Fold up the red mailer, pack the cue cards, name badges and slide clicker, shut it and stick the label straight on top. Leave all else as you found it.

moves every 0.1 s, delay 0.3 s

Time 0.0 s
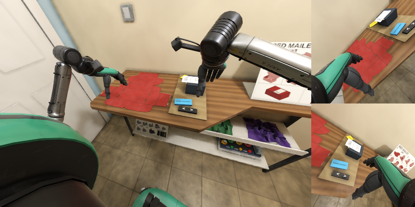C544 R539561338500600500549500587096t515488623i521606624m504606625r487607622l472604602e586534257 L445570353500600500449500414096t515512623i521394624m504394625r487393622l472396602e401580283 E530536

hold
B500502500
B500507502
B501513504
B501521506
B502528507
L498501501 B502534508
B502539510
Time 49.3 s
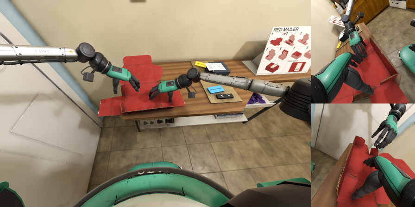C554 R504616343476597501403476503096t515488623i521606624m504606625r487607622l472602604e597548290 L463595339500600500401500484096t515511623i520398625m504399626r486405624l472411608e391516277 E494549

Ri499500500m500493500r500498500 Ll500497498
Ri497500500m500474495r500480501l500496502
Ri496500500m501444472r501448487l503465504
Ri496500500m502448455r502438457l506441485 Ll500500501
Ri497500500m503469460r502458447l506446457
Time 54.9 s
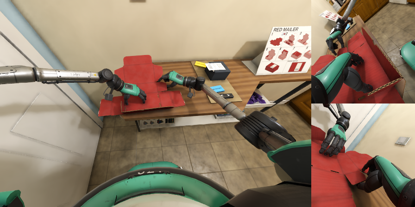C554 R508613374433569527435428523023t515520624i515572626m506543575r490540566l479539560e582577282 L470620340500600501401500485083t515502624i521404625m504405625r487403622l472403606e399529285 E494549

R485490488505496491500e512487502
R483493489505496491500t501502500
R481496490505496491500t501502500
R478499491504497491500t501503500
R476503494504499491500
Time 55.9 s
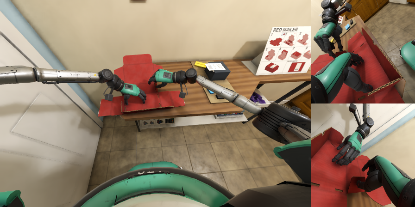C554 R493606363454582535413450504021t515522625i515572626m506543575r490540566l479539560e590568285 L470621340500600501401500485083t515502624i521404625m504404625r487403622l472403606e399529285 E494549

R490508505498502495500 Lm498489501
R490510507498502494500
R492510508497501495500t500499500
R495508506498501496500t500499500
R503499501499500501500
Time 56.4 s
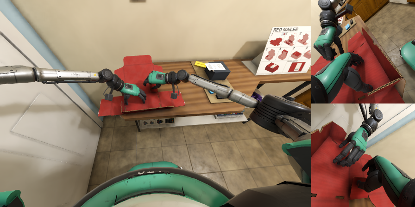C554 R487610363464586535409459507020t515522624i515572626m506543575r490540566l479539560e587564290 L470621340500600501401500485083t515502624i521404625m504404625r487403622l472403606e399529285 E494549

R511490497500498506500
R516488497501498508500t500499501 Lm498489501
R516490499501498508500
R514492500501498507500
R514494501500498506500
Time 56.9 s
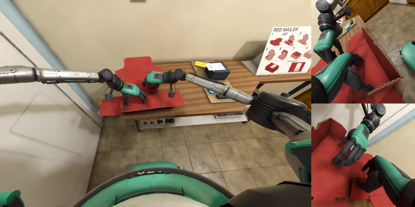C554 R487610364465588533409460508021t515522624i515572626m506543575r490540566l479539560e586564291 L470621340500600501401500485083t515502624i521404625m504404625r487403622l472403606e399529285 E494549

R519495505497499507500
R524496509495499509500
R524499510495501510500
R523502509495502509500
R530498501496505505500e516498488
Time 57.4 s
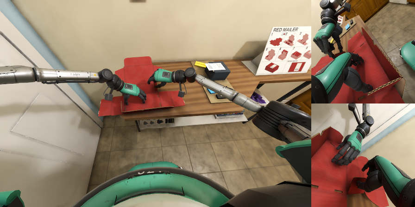C554 R495606364453582532414449506022t515520625i515572626m506543575r490540566l479539560e591568285 L470620340500600501401500485083t515502624i521404625m504404625r487403622l472403606e399529285 E494549

R537494491496507501500e531488480
R533499484495511498500e536485475
R522506481494515498500e532485476
R514511480493517498500e528481479
R511510481493517498500
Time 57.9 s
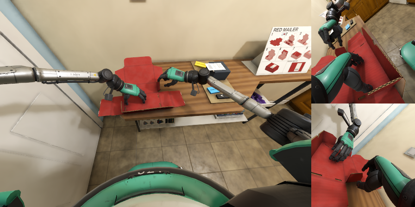C554 R510604364446579529421440515022t515521625i515572626m506543575r490540566l479539560e597568278 L470621340500600501401500485083t515502624i521404625m504404625r487403622l472403606e399529285 E494549

R508508486495513498500 Lm498488500
R506506491497509499500
R503504494497506500500
R498504494497505500500e504475511
R500504494497505499500e503464517
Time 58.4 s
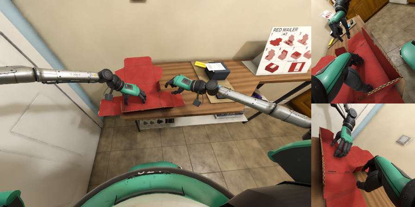C554 R518608354458584534427446542022t515521625i515572626m506543575r490540566l479539560e611558270 L470621340500600501401500485083t515502624i521404625m504404625r487403622l472403606e399529285 E494549

R506503494497507500500e503462514
R510506491496509499500e501463512
R511509489496511499500e499469510
R511511491496510498500
R507513494497506498500
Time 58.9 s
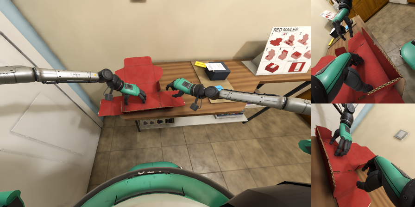C554 R519609350462586534432449553022t515521625i515572626m506543575r490540566l479539560e613543274 L470621340500600501401500485083t515502624i521404625m504404625r487403622l472403606e399529285 E494549

R503515498
R500515501
R500513502
hold
hold
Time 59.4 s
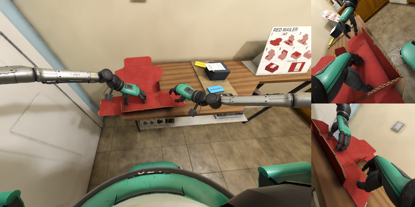C554 R523613346468588535439453564022t515521625i515572626m506543575r490540566l479539560e613536277 L469621340500600501401500485083t515502624i521404625m504404625r487403622l472403606e399529285 E494549

Rt500499500 Lm499489501
R500502501
L500502500t500496500i500504500m500500501r500503500l500513503
Rt500498500 L501481500t500490500i500509500m500509500r500509500l500519503
L502462499498498502500t500488500i500512500m501511500r500511500l501519502
Rt500497500 L502458497498492498500t500488500i500512500m500510499r500511500l501514500
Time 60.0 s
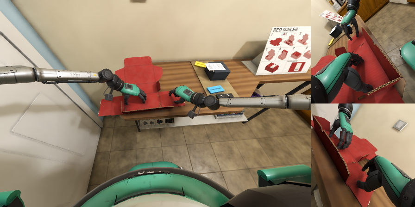C554 R523617346468588535439453564020t515522624i515572626m506543575r490540566l479539560e612537278 L470621340500600501401500484084t515502624i521404625m504403625r487403622l472403606e399529285 E494549

Rt499497500 L502471494497486494500t500489500i500512500m500510500r500512500l500506500
L501483493496483492500t500489500i500512500m500512500r500512500l500505500
L501489494496482491500t500490500i500512500m500512500r500512500
Rt499496501 L502492494496482491500t500491500i500506500m500512500r500505500
L503494493496483491500t500497500i500505500m500505500r500506500
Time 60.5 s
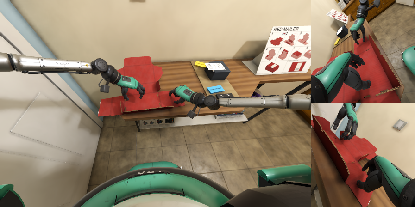C554 R523617346468588535439453564020t516523624i515572626m506543575r490540566l479539560e612537277 L470606338502600498403501474055t515487624i521420626m504414625r487418622l473427609e395519281 E494549

L503495493496483492500t500497500m500505500
L503496493496483492500t500497499i500503499m500501499
Rt499496501 L502496493496483492500t500500499i500501500m500501500
Rt499495501 L502497493496483491500t500497500i500502500m500501500
L503496493496483491500t501489498i500506499m500504500
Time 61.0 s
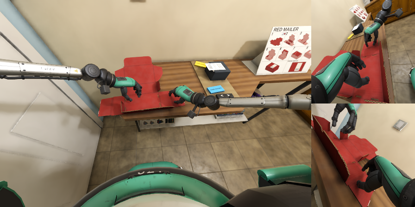C554 R523617346468588535439453564020t515522624i515572626m506543575r490540566l479539560e612537277 L472602334519598494418512444031t515476624i521432626m504429625r487431622l473430609e390515275 E494549

Rt499495500 L503496493496483492500t502480495i500511497m500506498
L503497494497485493500t500502500i500498500m500501500e499492496
Rt499495500 L502498494497486494500t499509502e494502494
L501498493497486494500i500492502e491505492
L502497493497485492500e489509491
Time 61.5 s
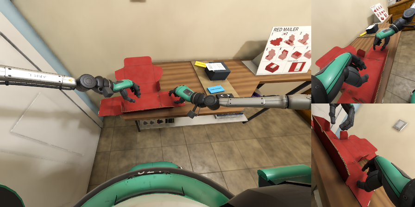C554 R523617346468588535439453564021t515522625i515572626m506543575r490540566l479539560e612537277 L474600331536593496442518421014t516465622i521439624m504434625r487432622l473430609e390508273 E494549

Rt499494501 L502497492496483491500e488515490
L502497492496482491500e485518488
L503497492496483492500e486524487
L503496493496483492500e485528486
L502498492496482492500e487530487
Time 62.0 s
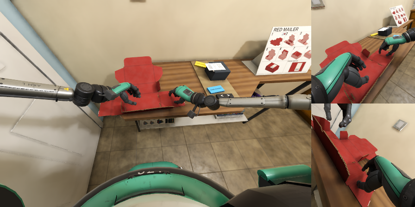C554 R523617346468588535439453564021t515522624i515572626m506543575r490540566l479539560e612537277 L475598327548588502468520407026t515474624i521433625m504433625r487432622l473430609e385512268 E494549

L502496492497482492500e490529488
L502498494497487493500e495523492
L501499497498493496500
L500499500500498499500
Rt499494500
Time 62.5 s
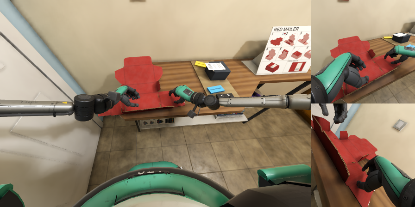C554 R523617346468588535439453564021t515521625i515572626m506543575r490540566l479539560e612537277 L477596323558580514502515401026t515474624i521433626m504432625r487432622l473430609e378525262 E494549

hold
L502510498
L505526495501500500500
L506532494502500500500
L504524496
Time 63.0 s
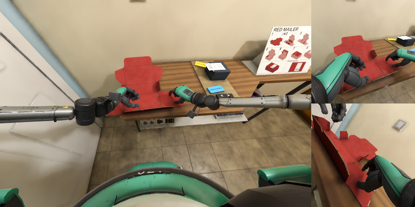C554 R523617346468588535439453564021t515521624i515572626m506543575r490540566l479539560e612537277 L477595323559579516509514401026t515474624i521433626m504432625r487432622l473430609e378528261 E494549

Rt499494501 L501515499
L501512501e502510501
L502512501e502511501
L502512500e503510502
L501509500500500501500e502506502
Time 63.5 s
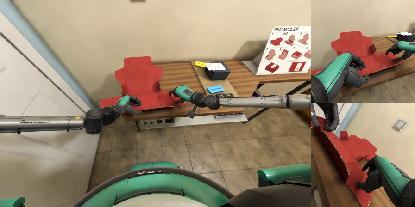C554 R523617346468588535439453564021t515521624i515572626m506543575r490540566l479539560e612537277 L479606321560578518509516402026t515474624i521433626m504432625r487432622l473430609e380537263 E494549

hold
L500501500
hold
hold
Lt500495500i500505500m500505500r500506500l500505500
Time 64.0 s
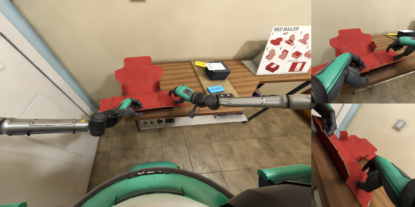C554 R523617346468588535439453564021t515521624i515572626m506543575r490540566l479539560e612537277 L480612321559579518509516402026t515474624i521433626m504432625r487432622l473430609e381541264 E494549

hold
Li500506500m500505500r500506500l500505500
Lt500496500i500506500m500505500r500506500l500505500
Lt500497500i500506500m500505500r500506500
Lt500497500i500506500m500505500r500506500l500504500
Lt500496500i500506500m500505500r500506500l500505500
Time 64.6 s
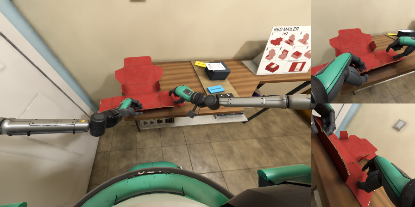C554 R523617346468588535439453564021t515521624i515572626m506543575r490540566l479539560e612537277 L480612321559579518509516402016t515469624i521438626m504438625r487438622l472435609e381541264 E494549

Lt500496500i500506500m500505500r500506499
Lt500496500i500505499m500505500r500502499l500505500
Lt500499500i500502499m500501500r501502499l500506500
Lt501487495i499507497m500502498r501504499l500507500
Lt503475489i499512494m501505496r501505498
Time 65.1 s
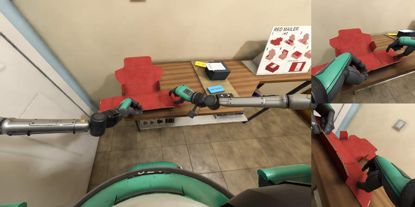C554 R523617346468588535439453564021t515521624i515572626m506543575r490540566l479539560e612537277 L480612321559579518509516402004t515465625i521447626m504446625r487445622l472442609e381541264 E494549

Lt504468484i499517492m501508495r501506497l501502499
Lr501506497l501502499
Li499517492m500507497r501505498
Lt504471486
hold
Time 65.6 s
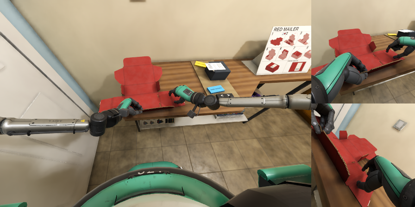C554 R523617346468588535439453564021t515521624i515572626m506543575r490540566l479539560e612537277 L480612321559579518508516402000t515462623i520450625m505447624r487446622l472448609e381541264 E494549

L500501500
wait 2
R505490489501504501500t499493501 L499501503495500499500
R509481478502509501500 L499500506492500498500
R509485470503514502500t499500500 L499502507490500498500
R506499467503516502500t501505499e510510480 L499503507491500499500
R505507466504517502500e506518484 L499503506494499500500
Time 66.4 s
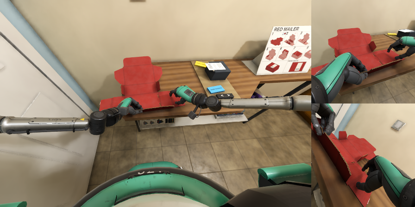C554 R525614343469588536442452566026t514516625i515572626m506543575r490540566l479539560e613536276 L480611322560579515508512401000t515462624i520450625m504448624r488447622l472449609e381540264 E494549

R505508467504518502500e501518492 L500504503497499500500
R505507468504518502500t500502500e498518497 L500504501m500505498l501501500
R503507469504517502500t500501500e494522502
R493505477503511501500
R482503487500504501500
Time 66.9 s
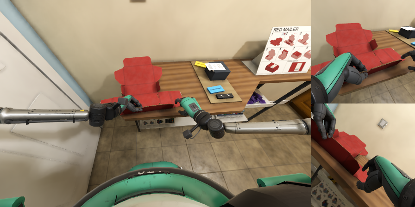C554 R528614328478584549463446576023t515520624i515572626m506543575r490540566l479539560e617540267 L479611324561579507508503400000t516462623i520450625m504448624r488448621l472449609e381536267 E494549

R476502493499501500500
R477502495498500499500
R484500504497500499500
R493497513496500499500
R498495519496500499500
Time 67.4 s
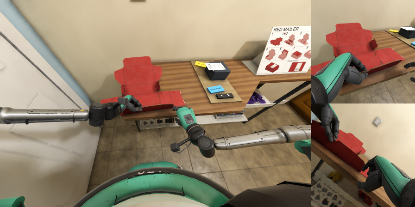C554 R522616317485583554477444579022t515521624i515572626m506543575r490540566l479539560e612550272 L479611324561579507508502400000t516462624i520450625m504448624r488448621l473449609e381536267 E494549

R498495520496500499500
R494495522497500499500
R490495523
R485495521 Lt502471486i499518491r500503499l499501499
R481496517i500502500e484501518
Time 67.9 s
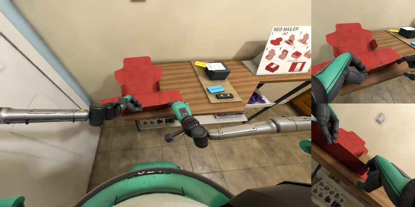C554 R518614324486586548476450583021t515521624i515572625m506543575r490540566l479539560e609550277 L479611324561579507508502400000t516462623i520450625m504448624r488448621l473449609e381536267 E494549

R478498511e481503519
R476498506i500503500
R476500499
R479500495
R487501495
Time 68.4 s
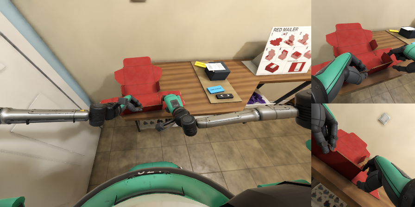C554 R511613332487587548475450583021t515521624i515572625m506543575r490540566l479539560e602550285 L479612324561579507509502400000t516462623i521450625m504448624r487448622l472449608e381536267 E494549

Ri500499500
hold
Lm501504498l501501500
Rt500503500i500497500
R497500497t500505500i500495500
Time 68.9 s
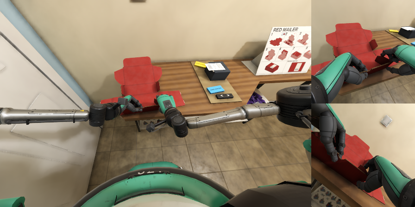C554 R502612331487587548476450583023t515521624i515574625m506544574r490540566l479539560e596554289 L479612324561579507508502400000t516462623i521450625m504448624r487448622l472449608e381536267 E494549

R494499495i500495500
R493498493t500504500i500494500
R493497493t500504500i500500499
R493496494t500504500i500501500
R493496495t500504500
R496498496t500504500
